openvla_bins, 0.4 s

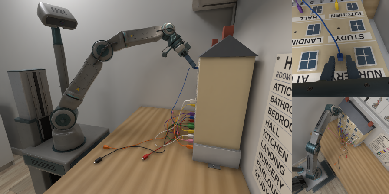R 254 -173 774, 62 78 1, 31 -26 91, 23. Base. Camera 1268, -2 -96 -26

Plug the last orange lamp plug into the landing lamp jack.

63 122 143 129 137 134 53 128 128 128
